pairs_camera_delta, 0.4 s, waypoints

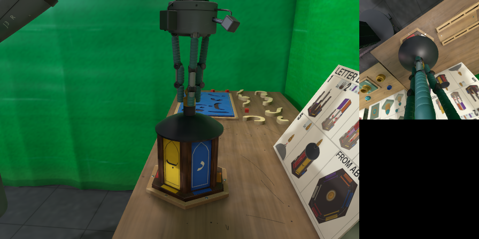R 22 -50 622, -2 94 33, -11 -33 94, 27. Base. Camera 383, 0 -94 -34

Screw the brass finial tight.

position x=+1 y=+0 z=+1 rotation rx=+0.0 ry=+8.3 rz=+3.0 grip=-9 | base forward=-1 left=+0 turn_left=+0.0
